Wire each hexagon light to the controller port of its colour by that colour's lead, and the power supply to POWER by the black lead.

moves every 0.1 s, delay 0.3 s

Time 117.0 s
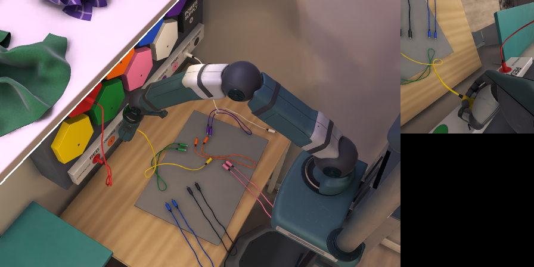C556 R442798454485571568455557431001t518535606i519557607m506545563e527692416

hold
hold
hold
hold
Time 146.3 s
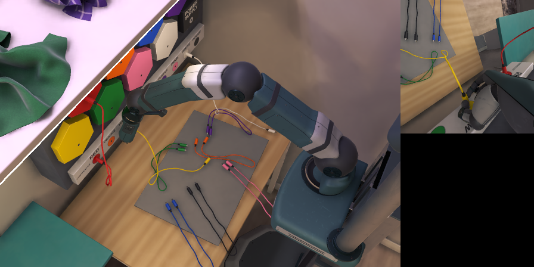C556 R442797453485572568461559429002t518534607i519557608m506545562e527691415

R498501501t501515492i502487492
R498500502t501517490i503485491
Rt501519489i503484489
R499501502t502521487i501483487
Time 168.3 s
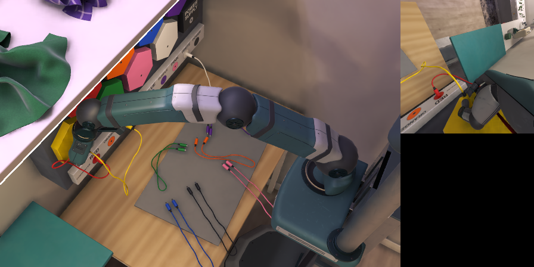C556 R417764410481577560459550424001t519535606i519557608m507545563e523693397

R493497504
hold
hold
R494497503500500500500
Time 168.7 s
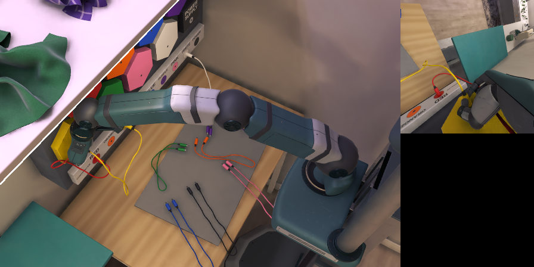C556 R416764411481577561461551423000t521536606i519557608m507545563e521696397

R494497503500499500500
R495498503501498499500
R496498503501497498500
R496499503501497497500
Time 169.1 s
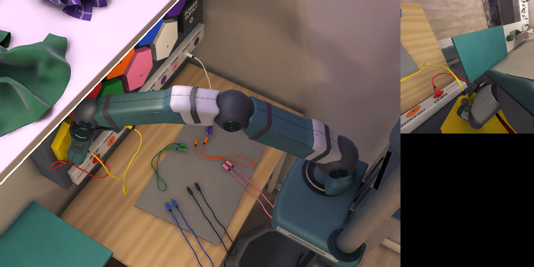C556 R416764411481577561461551423000t521536606i519557608m507545563e521696397

R495499503501497498500
R494499504
R493499505
R493499504500500500500
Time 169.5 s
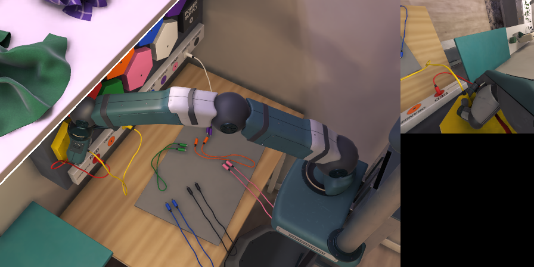C556 R415764411482577561466553422000t521536606i519557608m507545563e519699397

hold
hold
R497499502
R500500500t499519489i504482488
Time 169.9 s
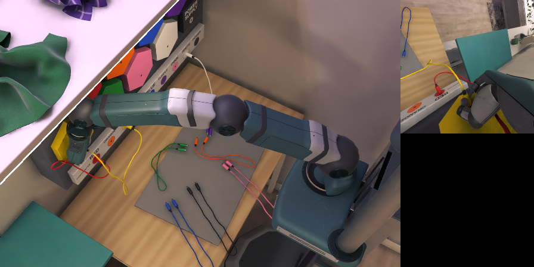C556 R415763411481577561468554422000t522536605i519557608m507545563e518701397

R500500500t498513493i503488492m500499502
Rt497502499i500500497m500499506
Rt496493502i499509500m500497509
Rt496491502i499510500m500499506
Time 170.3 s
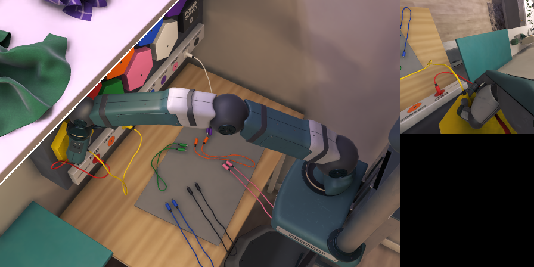C556 R415763411481577561468554422000t521536606i518557608m507545563e519699397

Rt497490503i499509501m500500502
Rt499495500i499504500m500501504
R501499500t500499499i500501500
R501499500i500499500
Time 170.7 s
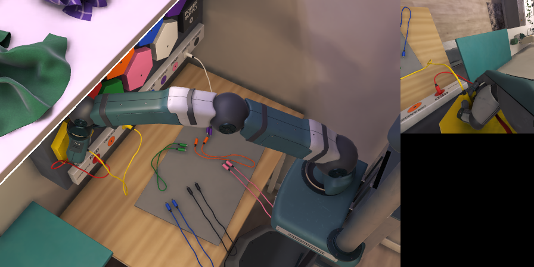C556 R415763411481577561468554422004t518533606i518562607m507543570e519699397

hold
R500499499t500499500i500501500
R501497498t500499500
R502494496t499495500i499505500
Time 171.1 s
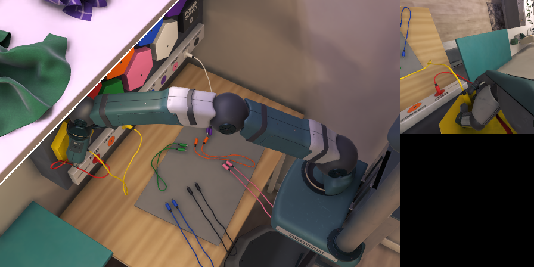C556 R415763411481577561468554422014t517527607i517567608m507543574e519699397

R503490492
R505487488500499500500t499495500i499505500
R513490486500498500500t499489504i499510504
R524495484501496500500
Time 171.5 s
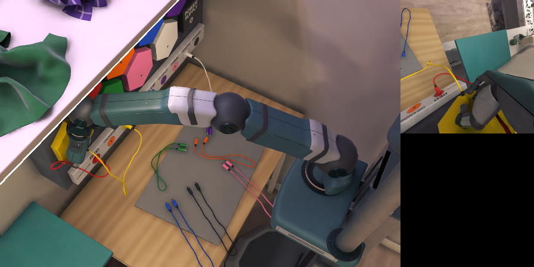C556 R416762410481577561468554422018t517524607i517570608m507543575e519698397

R539499477501494500500
R550499470500494499500
R557499466500494499500
R559501466500494499500
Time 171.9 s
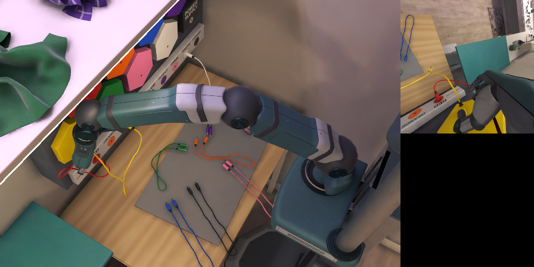C556 R421759405479577560471554421031t516515610i516579611m507543575e525689394

R560505470499496500500
R560510477498500500500
R554520495497507500500
R545529515495515501500
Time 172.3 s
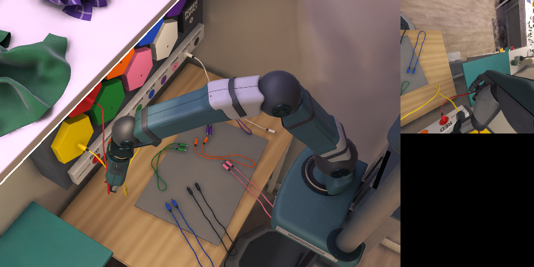C556 R447759390472577558479554419035t516512611i516581612m507543575e544671390

R533535531494522502500
R524537540493525502500
R520538543493527502500
R518537544493527503500t501506496i501494496
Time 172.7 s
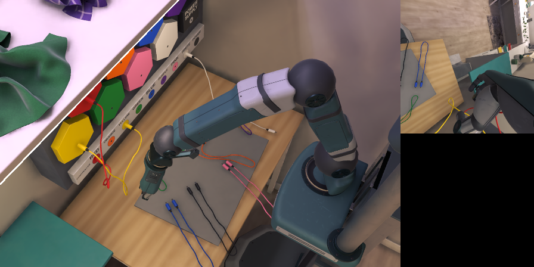C556 R469768391479579557466549420035t516512611i516581612m507543575e559662390

R518537546494527504500t501512496i501488496
R519537547494527504500
R520537547494527505500t501510499
R520537546494528505500t501505500
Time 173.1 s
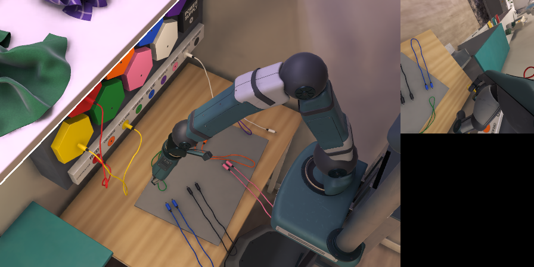C556 R478785409498585553434539435030t516515609i516578610m507543575e556663396

R520537547494528505500t500500499i501495498m500500499
R520537547494528506500t500497500i501497500m499500500
R519537547494528506500t500501499i500498500
R520538547494528506500t500502500
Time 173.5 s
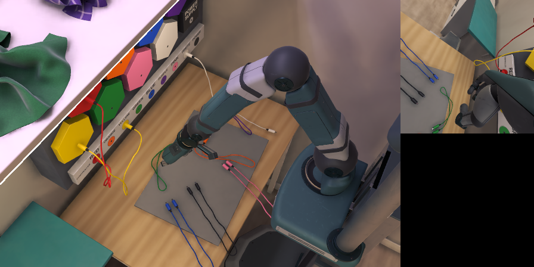C556 R487801428512590542411529465015t517526607i517569608m507543575e549668405

R520538547495527507500t501508497i501492497m500500498
R520537547495527508500t500502500i500499500m501500500
R521537547495527508500t501505498i501495498m501500499
R521537547496527508500t500498501i499504501m500500501
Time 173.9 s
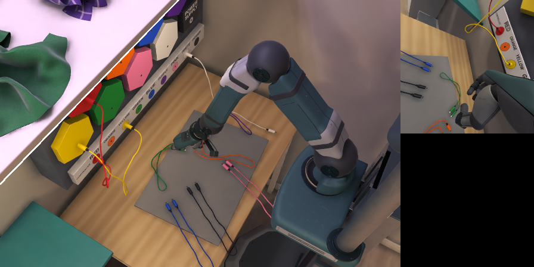C556 R495817446519594527402519502013t517527606i517566607m506543574e542677419

R520538547496526508500t500498501
R520538547496526509500
R521538546496525509500i500501501
R521538545497524509500
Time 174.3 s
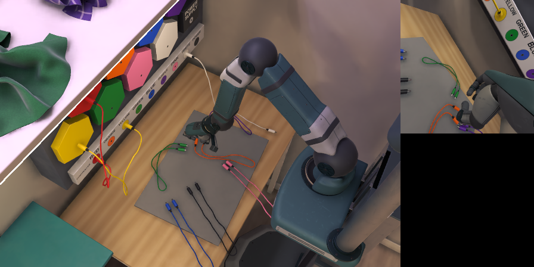C556 R503833465515598512409509540008t518530605i518564606m506543574e538691435

R519540540497521508500
R515542533498517507500
R509538520499510504500
R504530508
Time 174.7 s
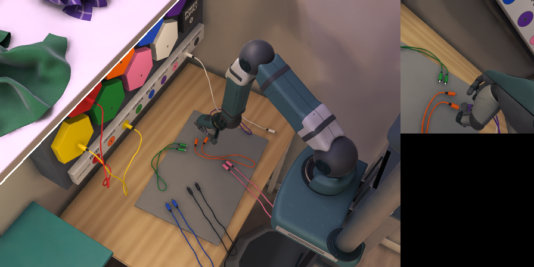C556 R511850483505600502429502570011t517528606i518566608m506543574e541707451

R501517502
hold
hold
hold
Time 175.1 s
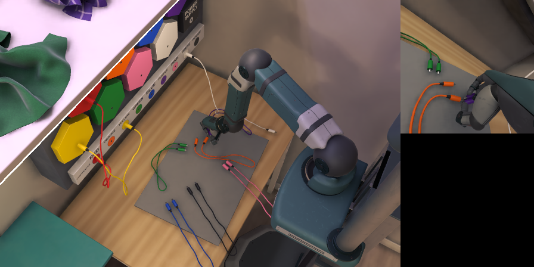C556 R514864489500600499438501579011t517528606i518566608m506543574e542723459

R492505496500498501500
R486510493500497501500
R489514494500497500500
R495515497
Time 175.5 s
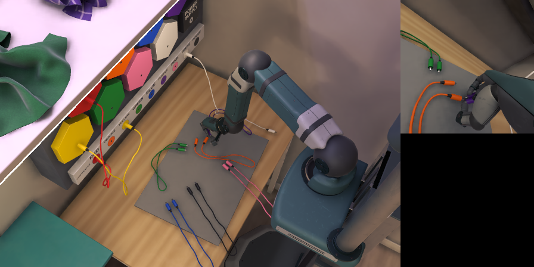C556 R513865489500600500438500578011t517528606i518566608m506543574e542725459

R499514498
R499510500
R500506499
R500501500
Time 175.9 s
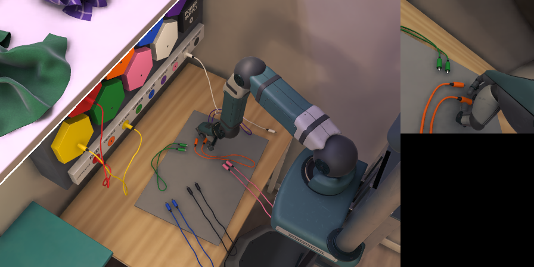C556 R510871487500600500435500576011t517528606i518566608m506543574e539730458

hold
hold
Rt500505500i500495500
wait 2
Ri500495500
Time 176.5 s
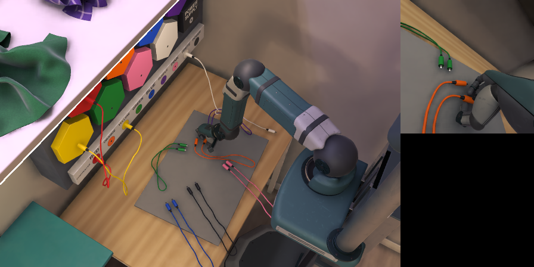C556 R510873487500600500435500576011t517528606i518566608m506543574e539733458

hold
Rt500498500i500499500
Rt500501499i500498499m500501499
Rt501504497i501496497m500500497
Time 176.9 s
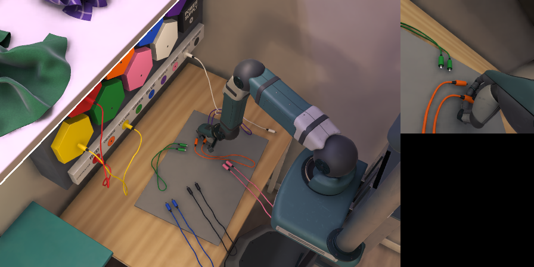C556 R510873487500600500435500576005t517532606i518562608m506543574e539733458

Rt501507496i501493496
Rt501506497m500500497
Rt500507498i501493498m500500497
Rm500500497
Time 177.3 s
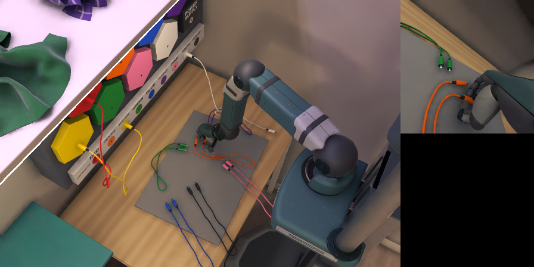C556 R510873487500600500435500576003t517533606i518559607m506544573e539733458

Ri501493497m500500497
R500500500501499500500m500500497
R500500500503494497500t500505498i501494497m500500497
R499500500507487493500t501504499i501495498m500500497
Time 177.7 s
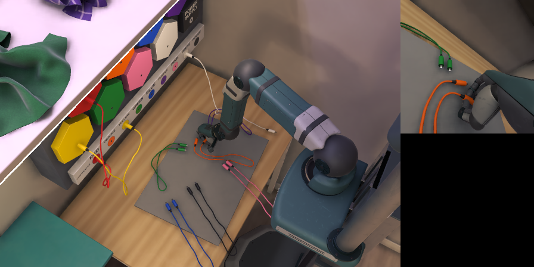C556 R510873487500600500435500576001t518534605i518557607m506543569e539733458

R499499500513478490500t501503499i501496498
R499499499517472488500t500502499m500501498
R499500499521470487500i500497498m500501499
R500500499523471489500i500497499m500501501
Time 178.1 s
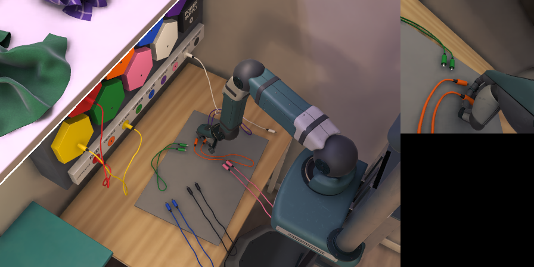C556 R510873487504600505428499569001t518534606i518558607m506543565e539733458

R500500499520477492500t499501500
R500500499515484494500m500500502
R500501500509491497500m500500502
hold
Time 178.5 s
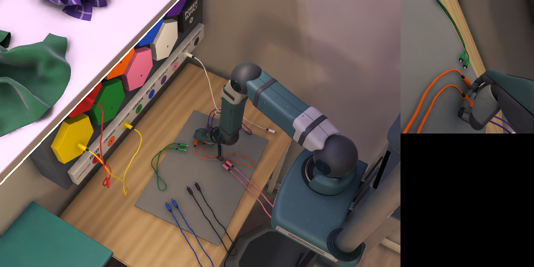C556 R509872488512591539406499533002t518534606i518558608m506544564e537735456

Rm500500502
Ri500498499
hold
hold
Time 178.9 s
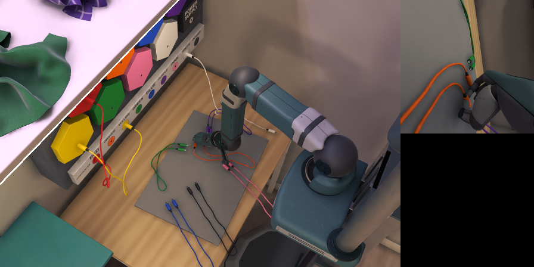C556 R509872489510584554402500519002t517534606i518558608m506544566e536737455

hold
hold
R502495499500500500500t501503498i501496498m500500501
R504488498t501509495i502491495
R512479493500501500500t502513493i503487492m500500499
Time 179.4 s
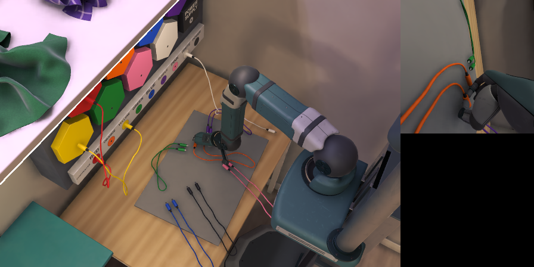C556 R509872489510584553402500519002t517534606i518558608m506544567e536737455

R520472488500502500500t502514493m500500497
R524467483t502515492i503485491
R522464480500499498500t502517491i504484490m500500497
R512462473501493495500t502519489i504482488m500501498
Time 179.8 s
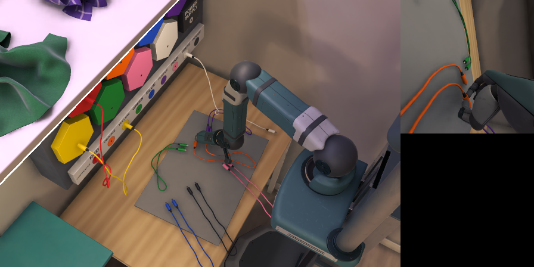C556 R512867487511584553402500519002t518534606i518557608m506544568e536732455

R500461465501487492500t502520488m500501498
R487462459501482490500i504481488
R478464455501478488500
R474465454501475488500
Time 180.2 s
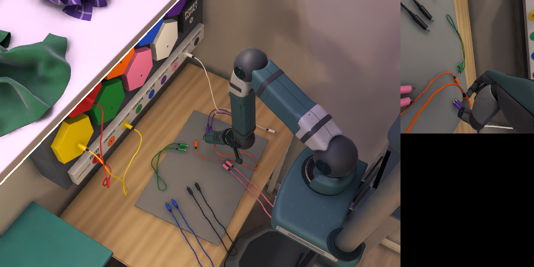C556 R520852478511583554401503516002t518534607i518557608m506544564e538717453

R473465453502474488500
R472464452502474488500
R472465452502474489500
R472465452503473489500
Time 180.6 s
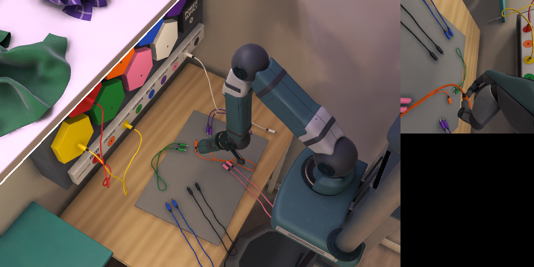C556 R511834457506580560404521481002t518534607i519557608m506545563e534697437

R472465452504473489500
R472464451504473490500
R471464451504474490500
R469465454504475490500
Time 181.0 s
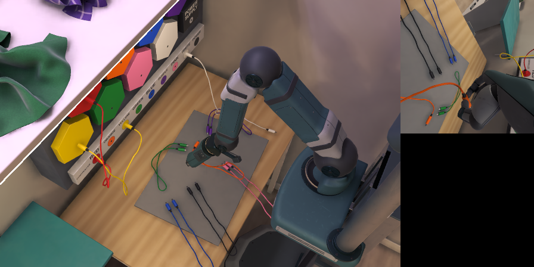C556 R501820440496577563420535452002t518534607i519557608m506545563e537680417

R464468461504477491500
R455475476503483493500
R447482492502490495500
R446492508501497497500
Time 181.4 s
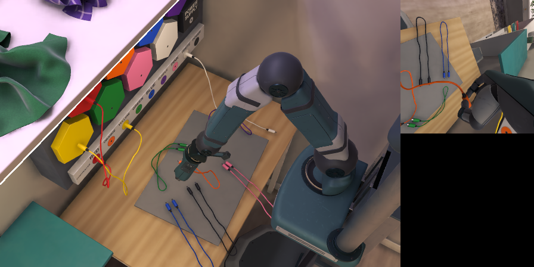C556 R487803419481575564453550427002t518534607i519557608m506545563e546670402

R448499520500501499500
R451502526500503500500
R453503528500504501500
R453504528500504501500
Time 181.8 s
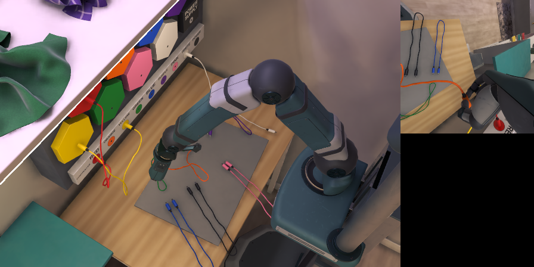C556 R468797417478574563466555424002t518534607i519557609m506545563e542672400

R454504527500503501500
R462503523500502501500
R473502517500502501500
R486500509t502522487i504481487
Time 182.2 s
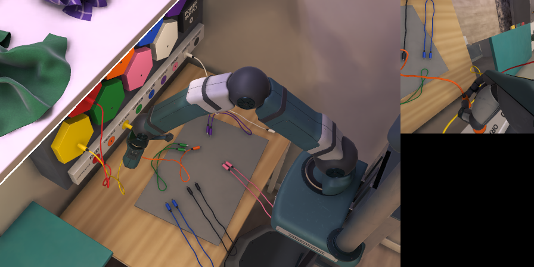C556 R447798428482574564462555426002t518534607i519557609m506545563e530684405

hold
hold
R500500500
hold
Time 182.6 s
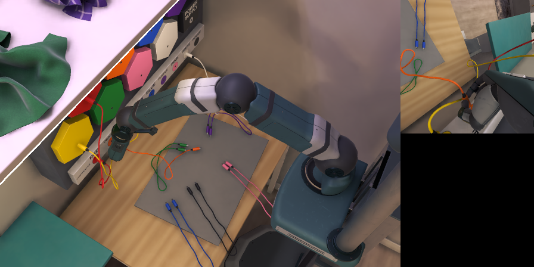C556 R435799435484574565459555427002t518534607i519557609m506545563e524694408

hold
hold
hold
hold
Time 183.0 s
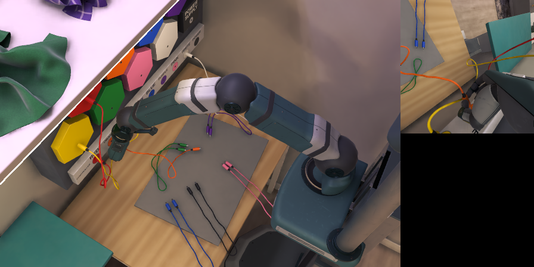C556 R435800435483574565459555427002t518534607i518557609m506545563e524694408

hold
hold
hold
hold
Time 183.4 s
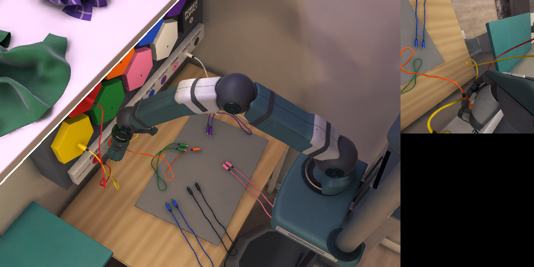C556 R435800435483574565459555427002t518534607i518557609m506545563e524694408

hold
hold
R498496499500498498500
R496493498500497497500
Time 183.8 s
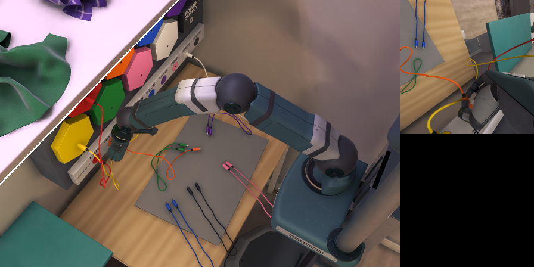C556 R435799435483574565459555427002t518534607i518557609m506545563e524694408

hold
R499498500
hold
hold
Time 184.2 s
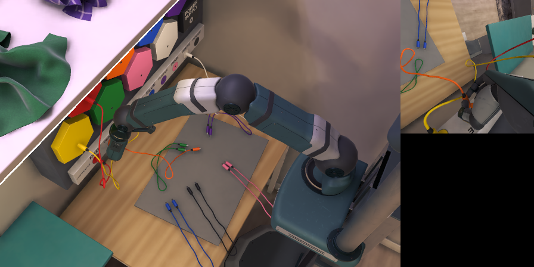C556 R434798435483574565463556426002t518534607i518557609m506545563e523694408

R499499501500501501500
R498499501
R498499501500501501500
R498500502
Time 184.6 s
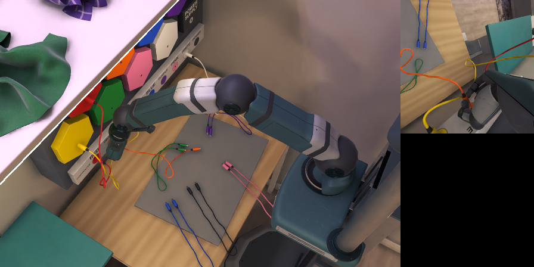C556 R434798435483574565462556426002t518534607i518557609m506545563e523694408

R498499502
R498499502
R497500502
R496501501
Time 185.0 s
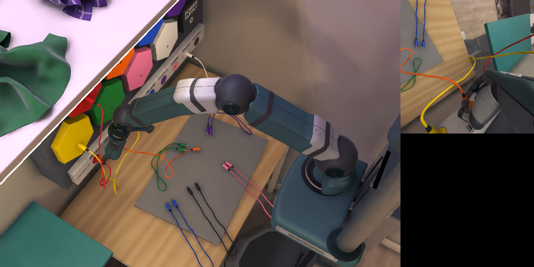C556 R433797435483574565461556427002t518534607i518557609m506545563e523694408

R496500501
R497499502
R497499503
hold
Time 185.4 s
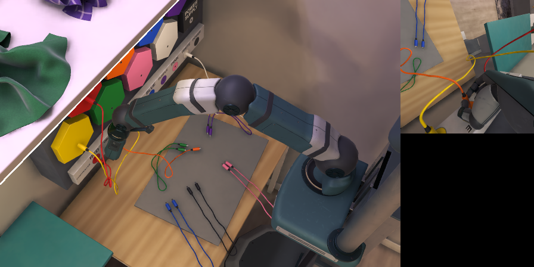C556 R433797435483574565461556427002t519534607i518557609m506545563e523695408

R497499503
hold
hold
hold
